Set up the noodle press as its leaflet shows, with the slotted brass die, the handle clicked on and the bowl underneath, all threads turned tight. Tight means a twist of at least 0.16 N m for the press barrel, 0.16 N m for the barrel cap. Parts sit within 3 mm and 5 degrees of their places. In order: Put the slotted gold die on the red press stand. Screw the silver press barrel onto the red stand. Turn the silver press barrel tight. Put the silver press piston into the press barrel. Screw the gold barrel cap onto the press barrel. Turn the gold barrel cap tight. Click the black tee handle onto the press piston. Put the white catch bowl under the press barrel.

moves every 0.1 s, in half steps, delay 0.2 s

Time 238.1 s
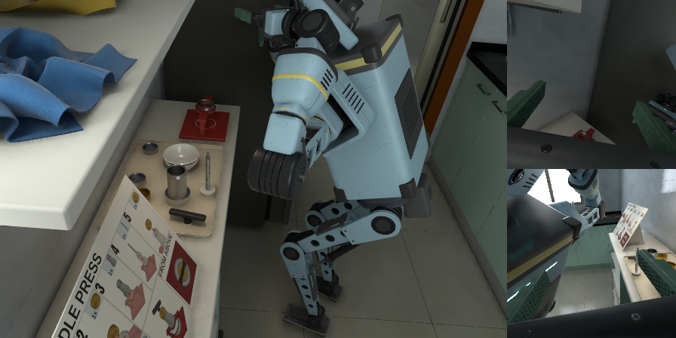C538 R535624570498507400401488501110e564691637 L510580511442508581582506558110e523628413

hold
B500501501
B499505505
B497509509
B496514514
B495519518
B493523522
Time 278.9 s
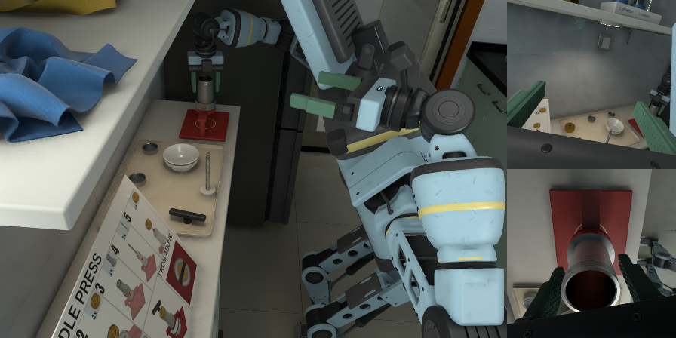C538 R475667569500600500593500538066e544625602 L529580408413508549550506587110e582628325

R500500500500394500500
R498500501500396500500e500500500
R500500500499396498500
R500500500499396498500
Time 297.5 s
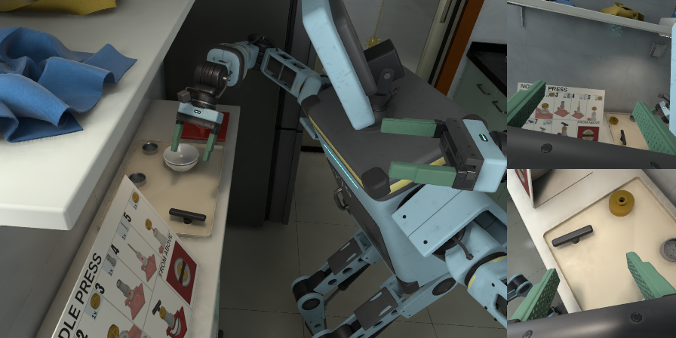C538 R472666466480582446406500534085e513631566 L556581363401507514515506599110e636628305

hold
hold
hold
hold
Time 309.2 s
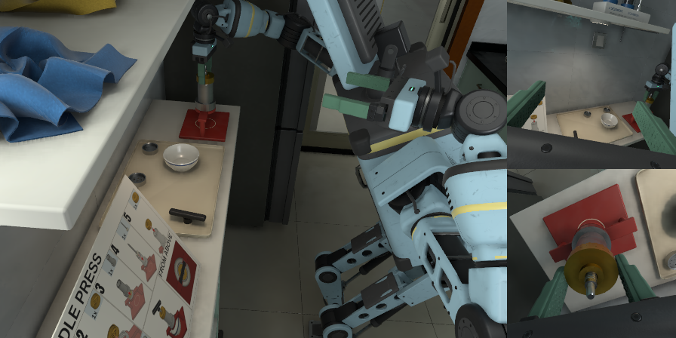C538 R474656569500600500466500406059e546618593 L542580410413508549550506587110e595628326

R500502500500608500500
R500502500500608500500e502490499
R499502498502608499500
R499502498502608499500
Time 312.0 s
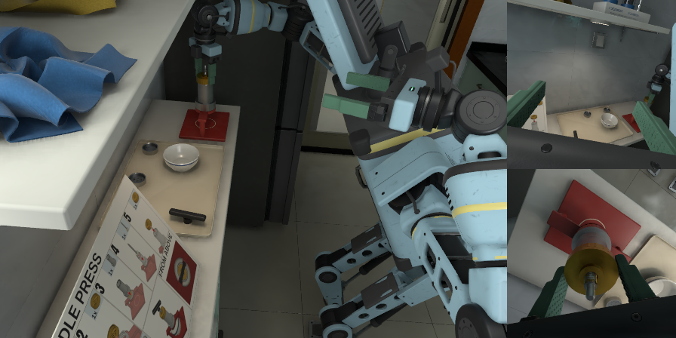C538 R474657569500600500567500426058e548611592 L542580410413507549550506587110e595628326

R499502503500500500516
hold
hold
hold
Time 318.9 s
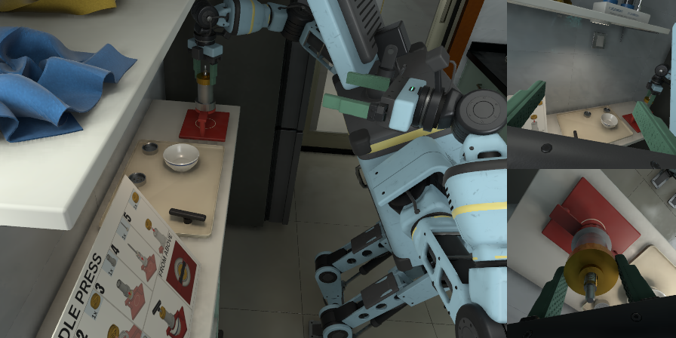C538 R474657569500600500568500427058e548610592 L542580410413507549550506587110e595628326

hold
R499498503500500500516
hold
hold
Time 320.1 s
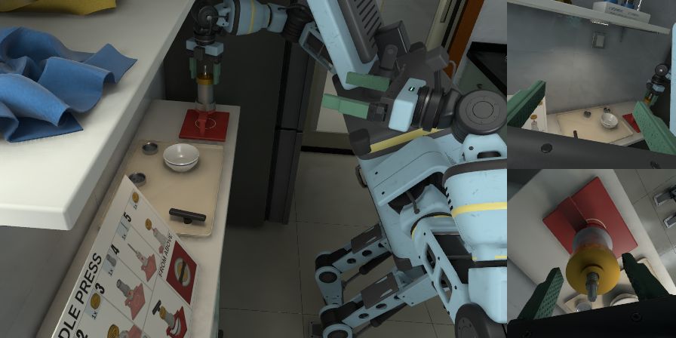C538 R474657569500600500598500478074e548611592 L542580410413508549550506587110e595628326

R500500500500392500500
R500500500500392500500
R503500501500390500500
R500500500500390500500e500500500
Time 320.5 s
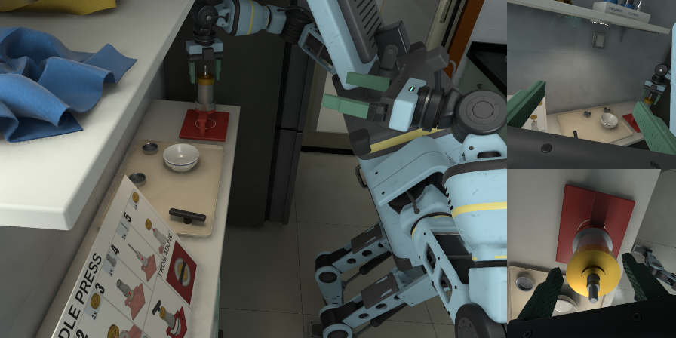C538 R474657569500600500582500557074e547614592 L542580410413508549550506587110e595628326

R500502500500390500500
R499500498500390500500
R500500500500392500500
R500500500499392498500
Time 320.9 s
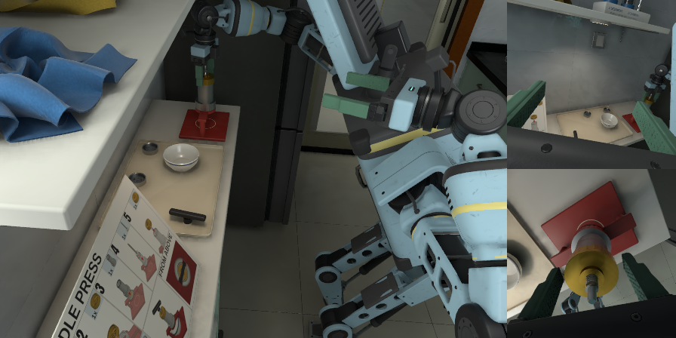C538 R474657569500600500513500599074e547615593 L542580410413508549550506587110e595628326

R500500500499390498500
R500500500498390501500e498502501
R500500500498390501500
R500498500500392500500
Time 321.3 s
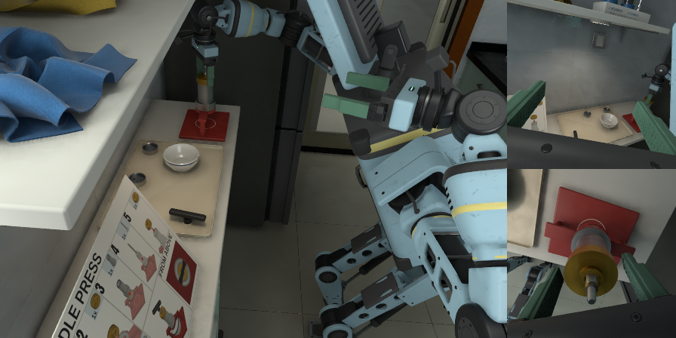C538 R474657569500600500436500577074e546617593 L542580410413508549550506587110e595628326

R500500500500392500500
R500500500500390500500
R500500500500390500500e500498500
R500502500500398500500
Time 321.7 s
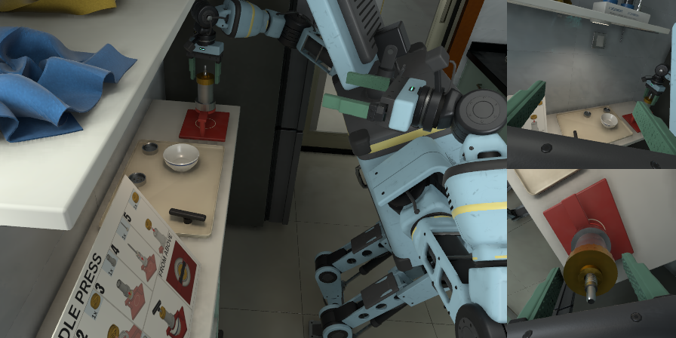C538 R474657569500600500400500506074e546618593 L542580410413508549550506587110e595628326

R500500500500436500500
hold
hold
hold
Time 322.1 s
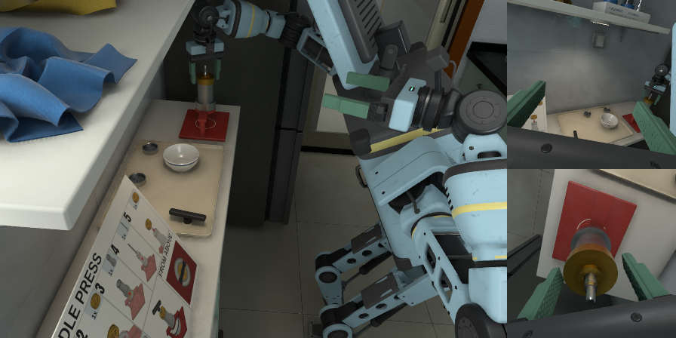C538 R474657569500600500414500449074e546618593 L542580410413508549550506587110e595628326

R500500500500500500474
hold
hold
hold
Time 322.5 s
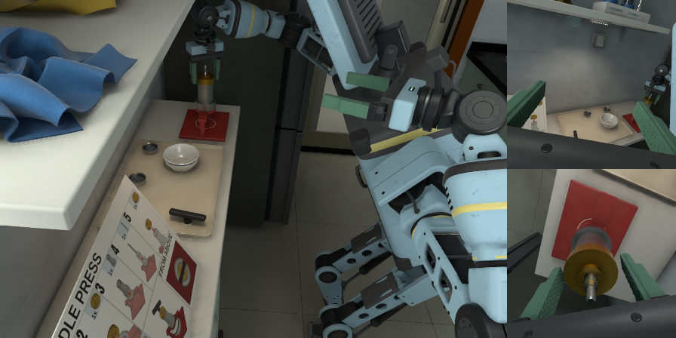C538 R474657569500600500414500449060e546618593 L542580410413508549550506587110e595628326

hold
hold
R499500498500524500500
R499500498500566500500
R499500498500596500500
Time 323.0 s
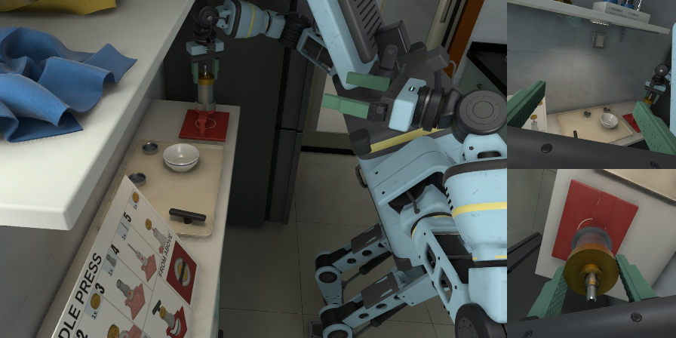C538 R474657569500600500411500455059e546618593 L542580410413508549550506587110e595628326

R497500499500606500500
R497500499500606500500e501490497
R497500499500606500500
R497500499500608500500
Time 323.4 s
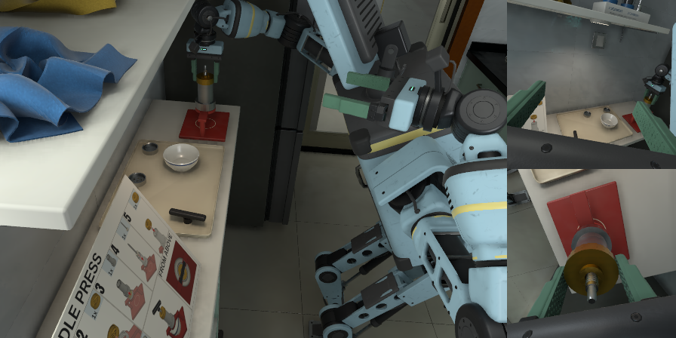C538 R475657569500600500404500528059e546617593 L542580410413507549550506587110e595628326

R497500499500608500500
R497500499500606500500
R496500500502606499500e503490497
R496500500502608499500
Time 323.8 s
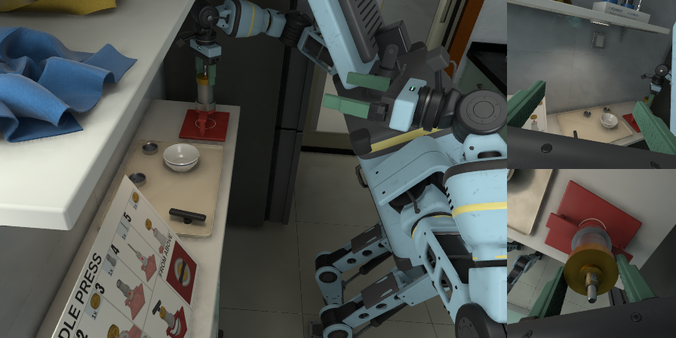C538 R475657569500600500454500589059e547617593 L542580410413507549550506587110e595628326

R496500500503608501500
R496500500503606501500
R496500502503606501500e503486497
R496500502503608501500
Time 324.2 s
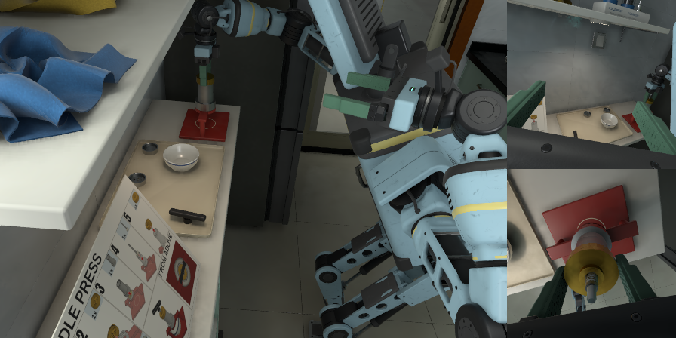C538 R475657569501600499532501595059e547615593 L542580410413507549550506587110e595628326

R496500502503608501500
R496500502503606501500
R496500502502606499500
R496500502502608499500
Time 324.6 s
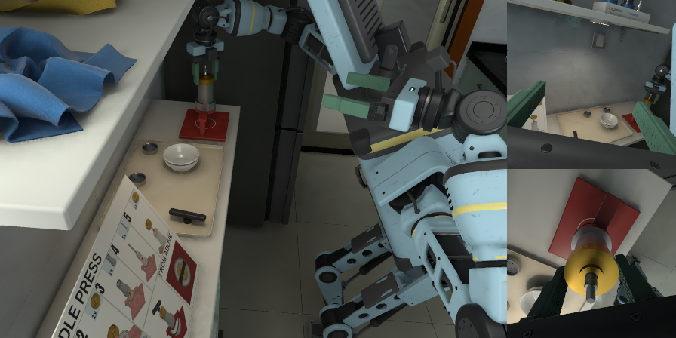C538 R475658569500600499590501543059e548613593 L542580410413507549550506587110e595628326

R496500502502608499500e499488494
R497498503502582499500
R499498503502540499500
hold
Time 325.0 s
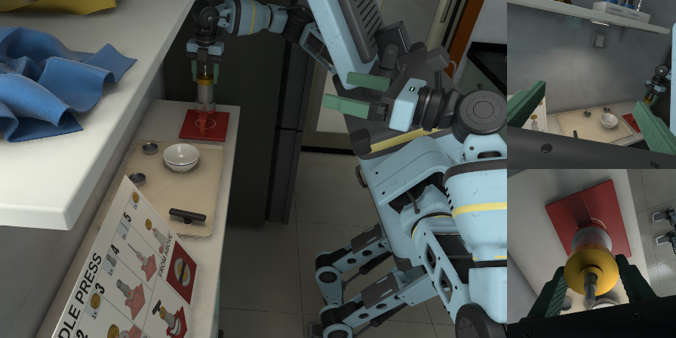C538 R475658569499600500596501472059e548612592 L542580410413507549550506587110e595628326

hold
R500500500500500500500
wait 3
R500500500500500500515
hold
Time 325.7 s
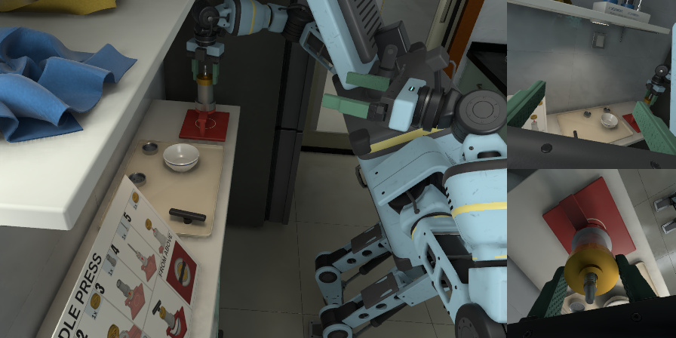C538 R475658569499600500594501467059e548612592 L542580410413508549550506587110e595628326

hold
hold
R500500500500496500500
R498500501501464497500
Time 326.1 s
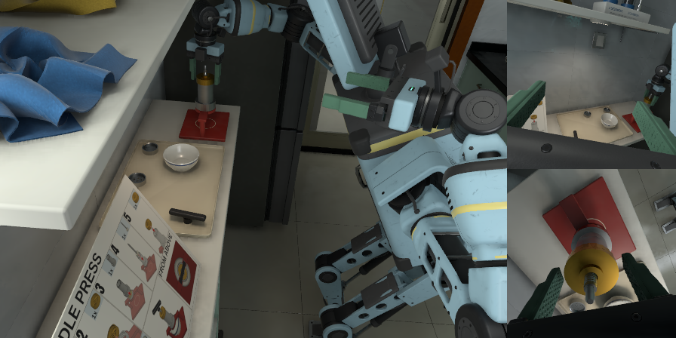C538 R475658569499600500594501467074e548612592 L542580410413508549550506587110e595628326

R499500503501422497500
R498500501500400500500
R498498501500394500500
R500500500500392500500
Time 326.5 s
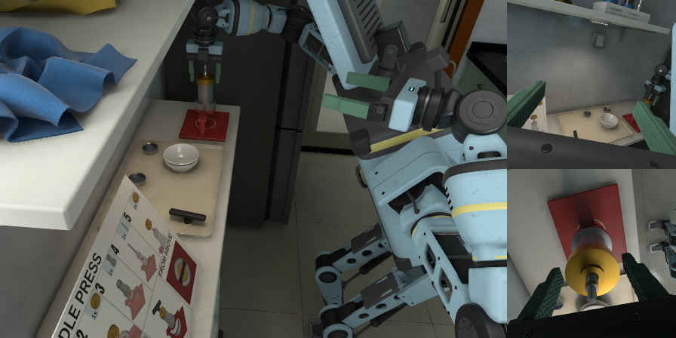C538 R474657569500600500599500515074e547613592 L542580410413508549550506587110e595628326

R500500500500394500500e501504502
R501500502500394500500
R500500500500394500500
R500500500500394500500
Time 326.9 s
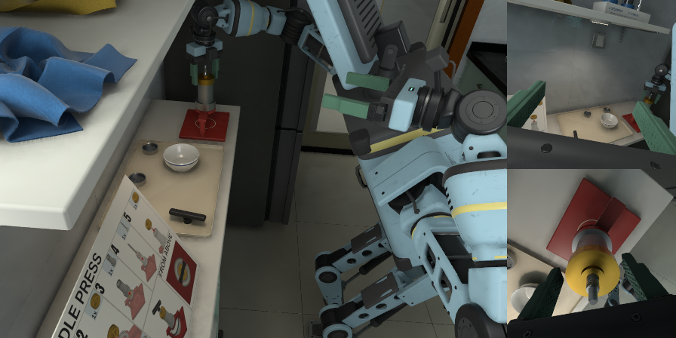C538 R474657569500600500558500582074e547614592 L542580410413508549550506587110e595628326

R500500500499394498500e500504500
R500500500499394498500
R500500500498394501500
R500500500498394501500
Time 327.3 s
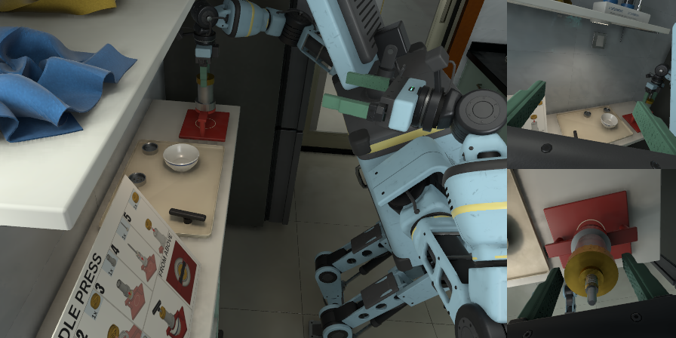C538 R474657569500600500482500598074e546616592 L542580410413508549550506587110e595628326

R500500500500394500500e500500500
R500500500500394500500
R499500498500392500500
R500502500500392500500
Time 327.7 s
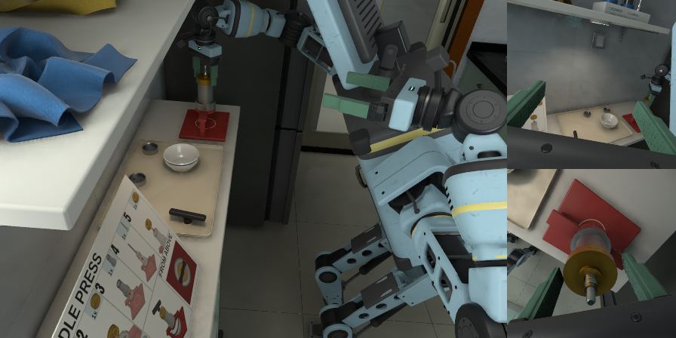C538 R474657569500600500417500555074e546617593 L542580410413507549550506587110e595628326

R500500500500394500500
R500500500499394498500e499500498
R500500500499398498500
R500498500500430500500
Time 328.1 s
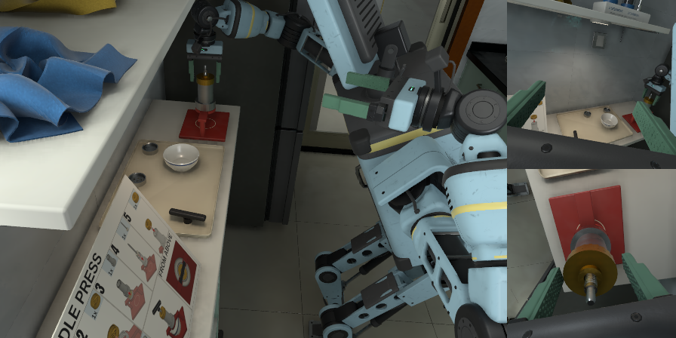C538 R474658569500600500402500478074e546618593 L542580410413508549550506587110e595628326

R500500500500472500500
hold
R500500500500500500500
R500500500500500500474
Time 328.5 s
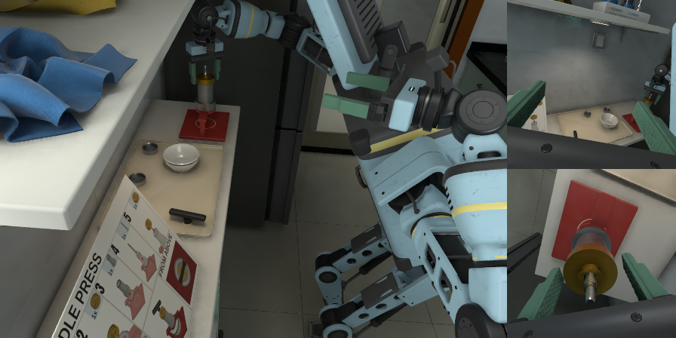C538 R474657569500600500414500449074e546618593 L542580410413508549550506587110e595628326

hold
hold
hold
R499500498500504500500
R499500498501538502500
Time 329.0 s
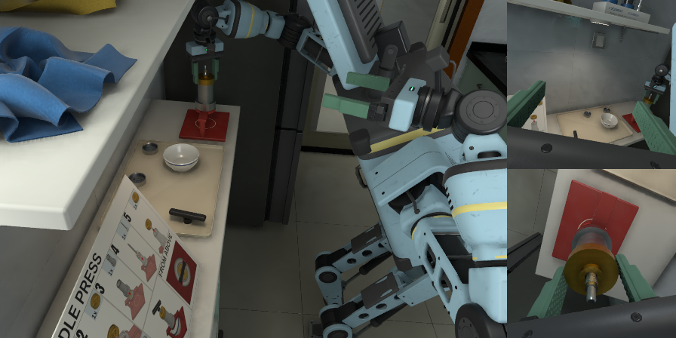C538 R474657569500600500414501449059e546618593 L542580410413507549550506587110e595628326

R497500499501580502500
R497500499500604500500
R497500499501610502500e502492499
R497500499501610502500
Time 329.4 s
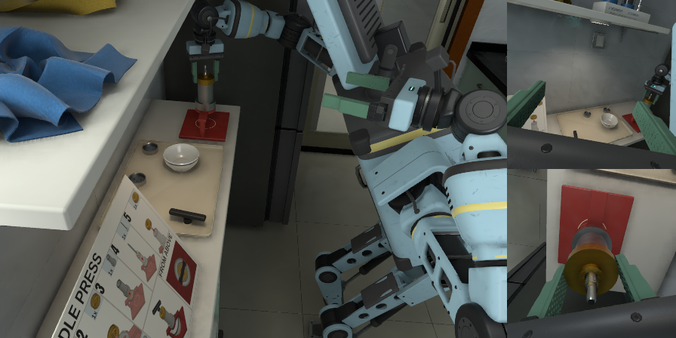C538 R475657569500600500401501486059e546618593 L542580410413507549550506587110e595628326

R497500499501610502500
R497500499501610502500
R497500499503610501500e501490497
R496500500503610501500
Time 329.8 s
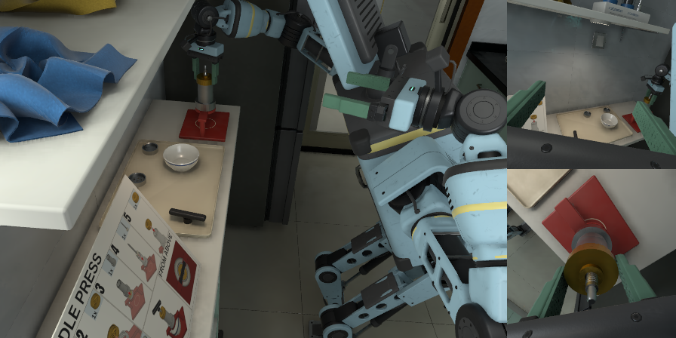C538 R475657569500600500423501563059e546617593 L542580410413507549550506587110e595628326

R496500500503610501500
R496500500503610501500
R496500500503610501500e501490497
R496500500503610501500
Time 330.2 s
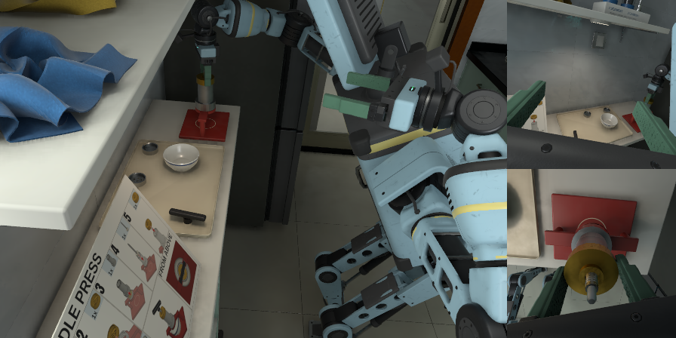C538 R475658569501600499494501600059e547616593 L542580410413507549550506587110e595628326

R496500500503610501500
R496500502504610500500
R496500502504610500500e499484494
R496500502504610498500
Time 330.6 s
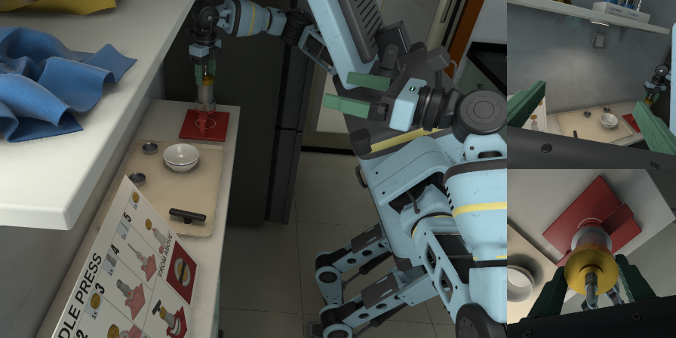C538 R475658569500600499569501573059e547615593 L542580410413507549550506587110e595628326

R496500502502608499500
R496500502502588499500
R496500502501560497500
R496500502501544497500
